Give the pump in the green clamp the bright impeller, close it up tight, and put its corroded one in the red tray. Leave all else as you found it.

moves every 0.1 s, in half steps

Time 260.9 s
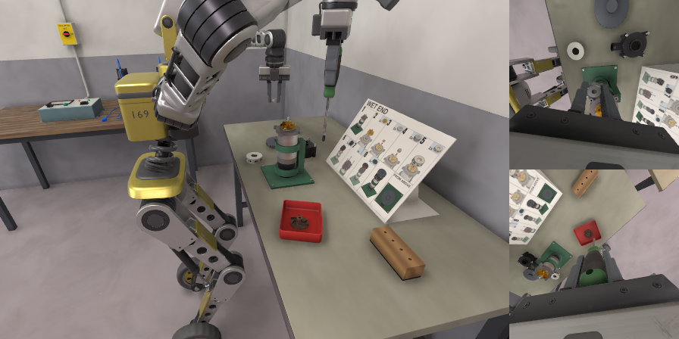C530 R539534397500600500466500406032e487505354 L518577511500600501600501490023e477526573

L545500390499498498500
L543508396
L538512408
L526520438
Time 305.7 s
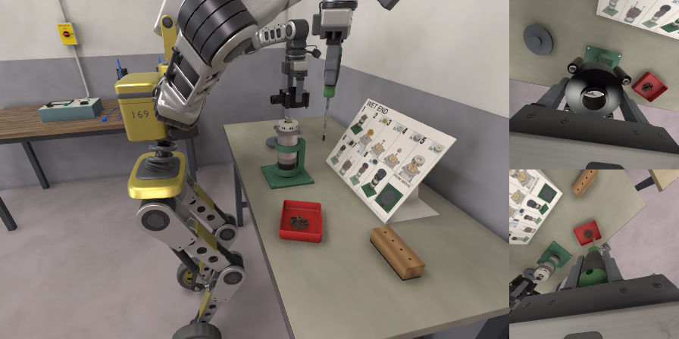C530 R539534397500600500466500406032e487505354 L532570495500600500521500402088e495526555

L470518443
L486522471
L495516489
hold
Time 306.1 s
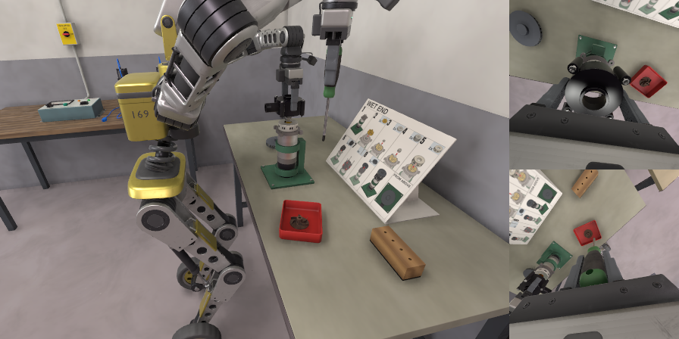C530 R539534397500600500466500406032e487505354 L528574487500600500521500402088e497527552

hold
hold
L501512502
L502528503
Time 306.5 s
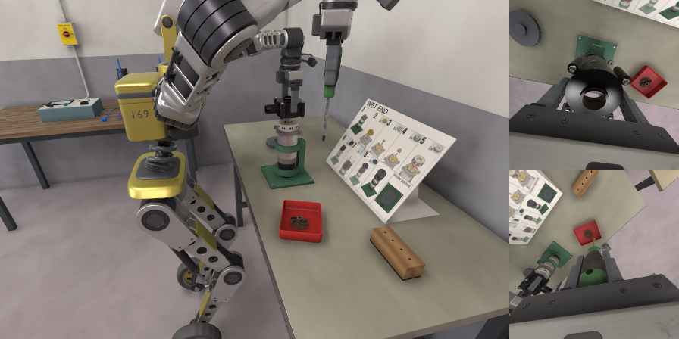C530 R539534397500600500466500406032e487505354 L528576487500600500521500402088e497528552

L499534503
L498530501
L500516500
hold
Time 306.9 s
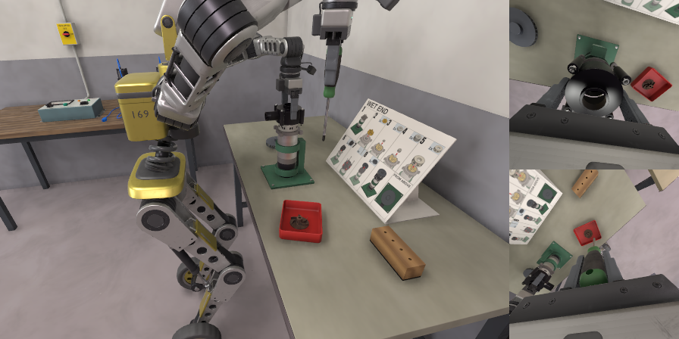C530 R539534397500600500466500406032e487505354 L528581487500600500521500402088e498531552

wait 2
L500500500
L500506500
L500510500
L500510500
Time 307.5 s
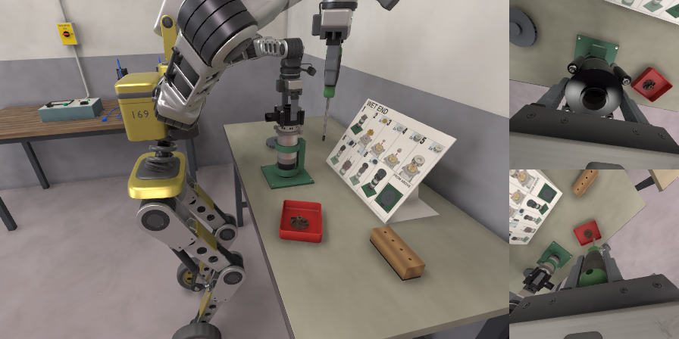C530 R539534397500600500466500406032e487505354 L528582487500600500521500402088e498532553

L500512500
L500516500
L500498500
hold
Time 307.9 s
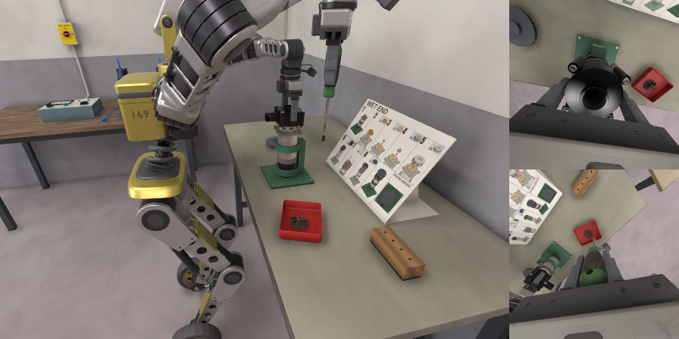C530 R539535397500600500466500406032e487505354 L528583487500600500521500402088e498532552

hold
hold
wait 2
L499500498
hold
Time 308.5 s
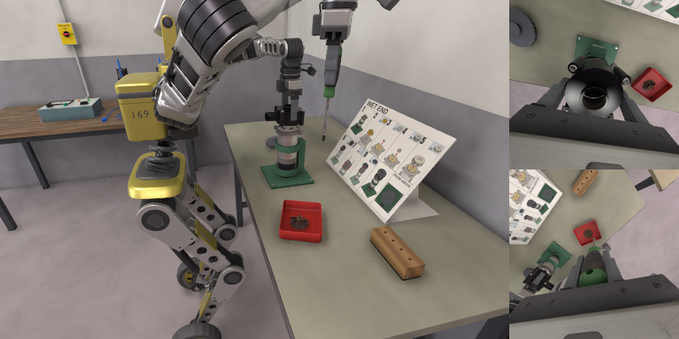C530 R539534397500600500466500406032e487505354 L528582487500600500521500402088e498532552

L500500500
L499500503
L498500504
hold
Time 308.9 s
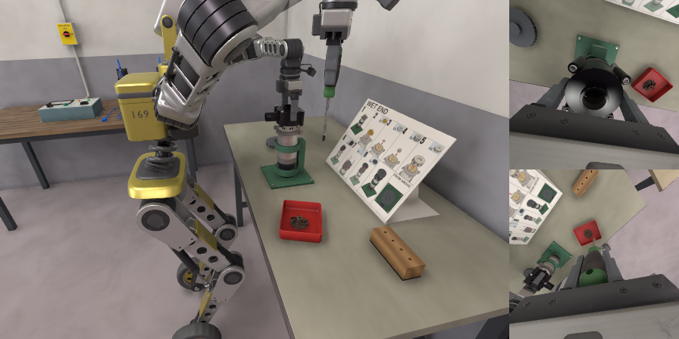C530 R539534397500600500466500406032e487505354 L528583487500600500521500402088e498532553

L497498499
L494498499
L496498498
L496500498501500502500
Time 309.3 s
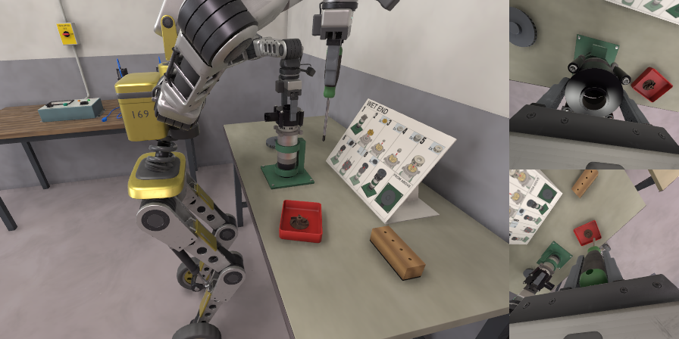C530 R539534397500600500466500406032e487505354 L528583487501600500521500402088e498532553

L498500497
hold
L501500497
hold
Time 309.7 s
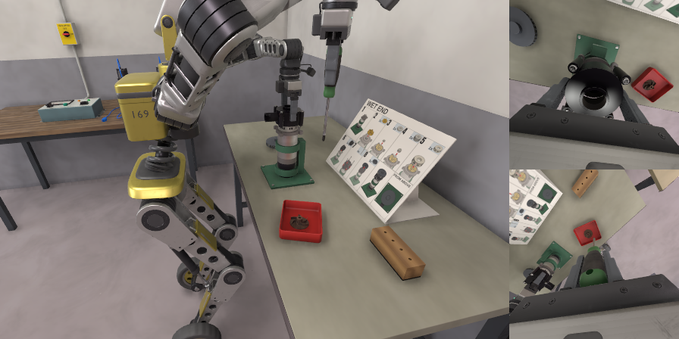C530 R539534397500600500466500406032e487505354 L528583487500600500521500402088e498532552

L502500499
L503500501
hold
L501500502
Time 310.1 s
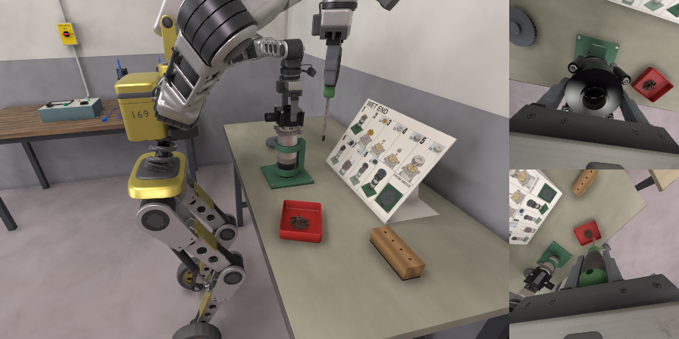C530 R539534397500600500466500406032e487505354 L528583487500600500521500402088e498532552

L499500503
L498500501
L497500499
hold
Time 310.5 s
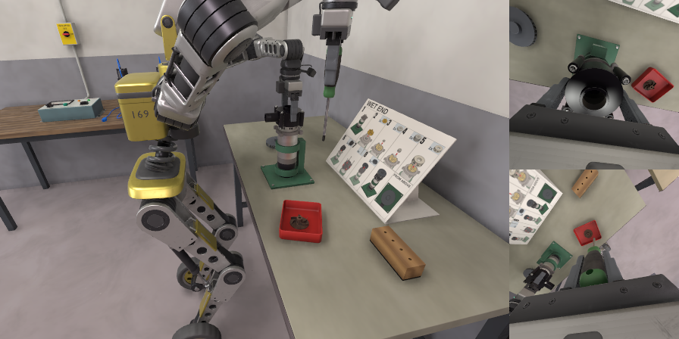C530 R539534397500600500466500406032e487505354 L528583487500600500521500402088e498532552

hold
hold
L500500500
L500504500
L500508500
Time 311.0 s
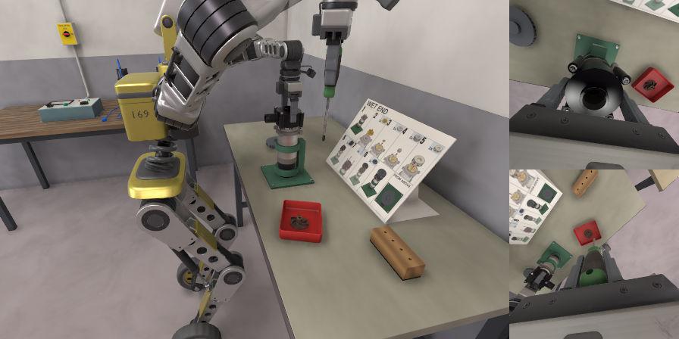C530 R539534397500600500466500406032e487505354 L528584487500600500521500402088e498532552

L500508500
L500508500
L500508500
L499508498
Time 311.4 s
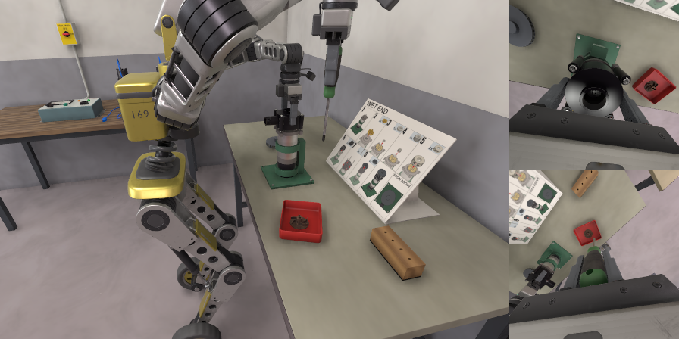C530 R539534397500600500466500406032e487505354 L528586487500600500521500402088e499534552

L497508499
L498508501
L497508499
L499506498
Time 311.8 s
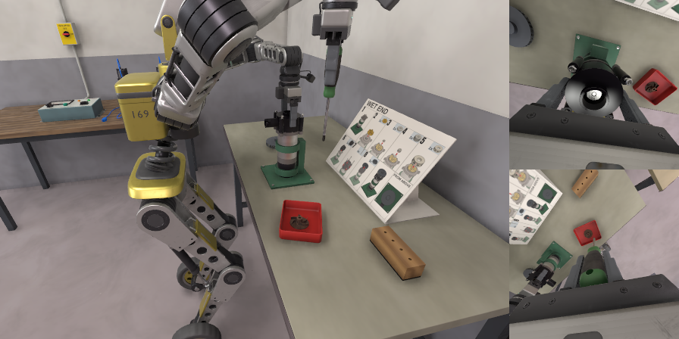C530 R539534397500600500466500406032e487505354 L528588487501600500521500402088e499535553

L497504499
hold
hold
L497500499
L499498498499498503500
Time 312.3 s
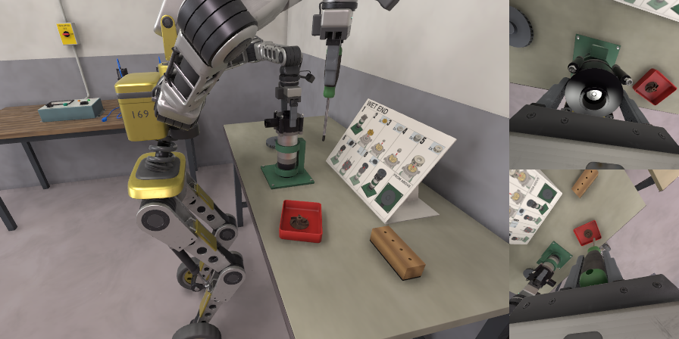C530 R539534397500600500466500406032e487505354 L528588487501600500521500402088e499535553

L499498498499496503500
L497498499
L497498499
L497498499500502500500
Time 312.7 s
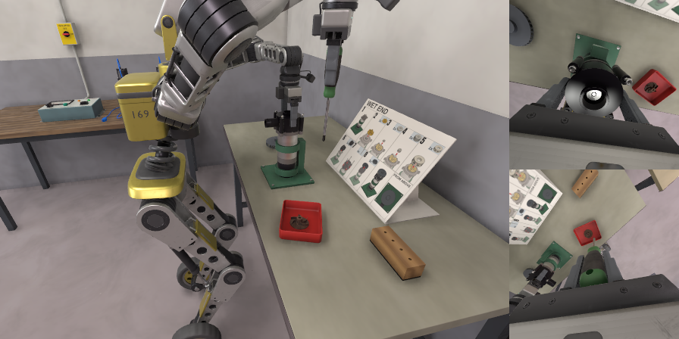C530 R539534397500600500466500406032e487505354 L528588487500600500522500402088e499535553

L497498499500504500500
L497498499499504503500
hold
L499498498500502500500
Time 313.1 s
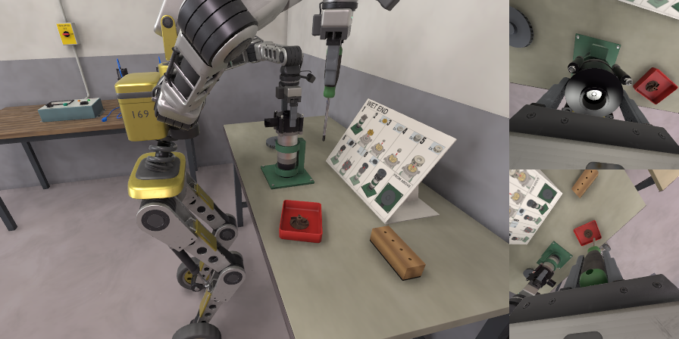C530 R539534397500600500466500406032e487505354 L528588487500600500520500402088e499535553

L499498498500500500500
L497498499500498500500
L497500499
hold
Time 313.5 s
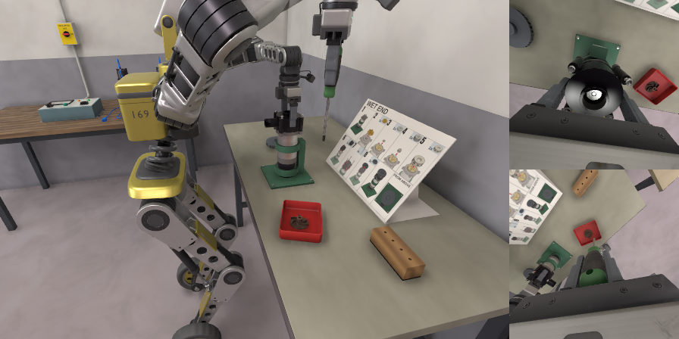C530 R539534397500600500466500406032e487505354 L528588487501600500520500402088e499535553

L499500498499498503500
hold
hold
L497500499500498500500
